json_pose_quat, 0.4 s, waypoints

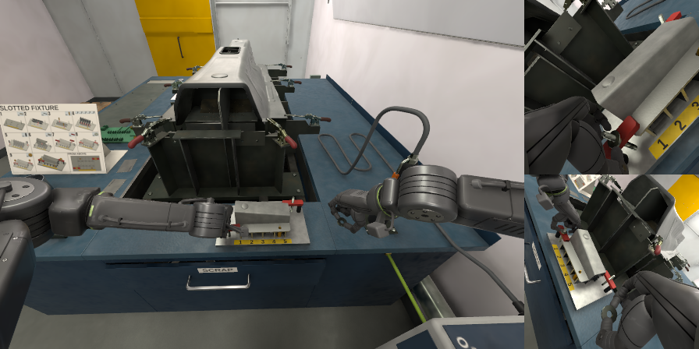R 424 -189 937, 0 -1 -100, 87 50 -1, 8, tips 15 24 91, 15 52 92, 6 37 54, -8 36 48, -18 35 44. L 497 107 813, 4 6 -100, -100 7 -3, 15, tips 14 -20 91, 14 -59 91, 5 -37 63, -9 -34 54, -18 -33 49. Base. Head 0 40. Camera 138 -1 1328, 76 0 -65, 0 -100 0
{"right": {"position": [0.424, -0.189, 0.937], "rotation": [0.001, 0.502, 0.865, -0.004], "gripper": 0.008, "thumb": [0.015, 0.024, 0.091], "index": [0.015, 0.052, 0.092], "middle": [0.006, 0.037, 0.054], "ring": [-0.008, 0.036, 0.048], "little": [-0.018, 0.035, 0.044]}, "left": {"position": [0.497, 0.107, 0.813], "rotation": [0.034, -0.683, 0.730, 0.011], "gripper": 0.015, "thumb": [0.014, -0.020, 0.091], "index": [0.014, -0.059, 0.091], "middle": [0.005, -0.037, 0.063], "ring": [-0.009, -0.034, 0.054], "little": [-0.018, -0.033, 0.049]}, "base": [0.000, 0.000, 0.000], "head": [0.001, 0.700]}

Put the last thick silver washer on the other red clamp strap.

{"right": {"position": [0.528, -0.141, 0.897], "rotation": [0.023, 0.601, 0.799, -0.018], "gripper": 0.000, "thumb": [0.016, 0.028, 0.089], "index": [0.015, 0.049, 0.091], "middle": [0.006, 0.037, 0.055], "ring": [-0.008, 0.035, 0.048], "little": [-0.018, 0.035, 0.043]}, "left": {"position": [0.476, 0.129, 0.900], "rotation": [0.022, -0.632, 0.775, 0.010], "thumb": [0.014, -0.019, 0.091], "middle": [0.005, -0.037, 0.062], "ring": [-0.009, -0.034, 0.055], "little": [-0.017, -0.033, 0.050]}, "head": [0.003, 0.699]}
